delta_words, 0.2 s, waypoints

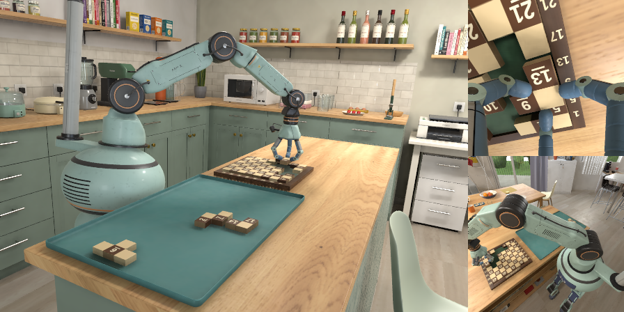R 234 352 1414, -2 100 -1, 97 2 25, 36, tips 0 -28 133, 22 12 132, -21 12 133. Base. Camera 1245, 1 24 97, 100 -5 0

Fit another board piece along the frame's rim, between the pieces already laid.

R down 2 near 1 close 15t500504498i496496497m504496498
